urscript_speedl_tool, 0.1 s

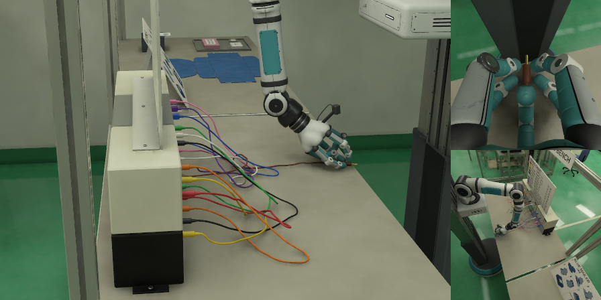R 333 701 1800, 75 65 -10, -60 61 -51, 28, tips 0 -25 147, 23 -8 146, 13 14 147, 13 -17 93, -18 -8 147. Base. Camera 716, 0 35 94, 100 0 0

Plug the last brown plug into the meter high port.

speedl(in_tool([0.001, 0.000, 0.004, 0.00, 0.00, 0.00]), a=5)
rq_move(209)
set_thumb([0.000, 0.000, 0.000])
set_index([0.000, 0.000, 0.000])
set_middle([-0.027, -0.034, -0.011])
set_ring([0.000, 0.000, 0.000])
set_little([0.051, 0.013, -0.011])
set_base([0.000, 0.000, 0.00])
